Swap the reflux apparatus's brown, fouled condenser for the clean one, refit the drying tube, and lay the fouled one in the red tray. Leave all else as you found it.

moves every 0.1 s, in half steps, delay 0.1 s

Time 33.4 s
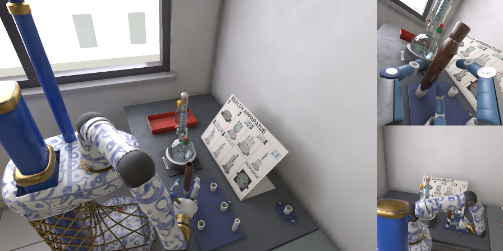C541 R513692387515500599599500485068t500457646i536521647m464521646e474619344

R502500515t500506499i492496499m507496499
Rt500501500i498499500m502499500
Ri501501500m499501500
Rt500501501i499499501m501499501
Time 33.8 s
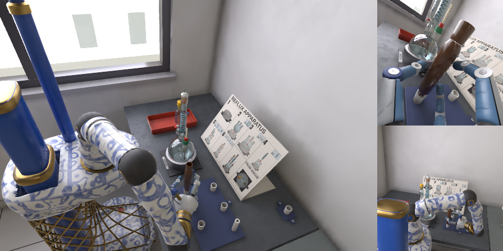C541 R513692389515500599599500485063t500460646i534520646m466520646e474618344

Rt500508500i493495500m507496500
Rt500512500i490494500m510494500
Rt500512500i491495500m510494500
Rt500502499i496498499m503498499
Rt500503498i494496497m505497498
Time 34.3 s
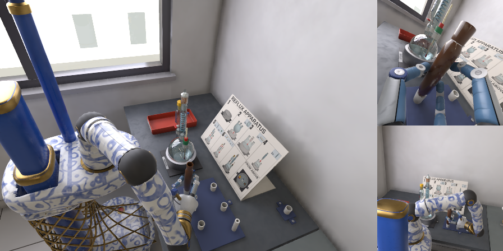C541 R513692389515500599599500485043t500470647i525515647m476514647e474618344

Rt500507497i491493496m508495496
Ri493495497m507495497
R500498500t500510498i494495498m506495498
R500488500t500510497i495494498
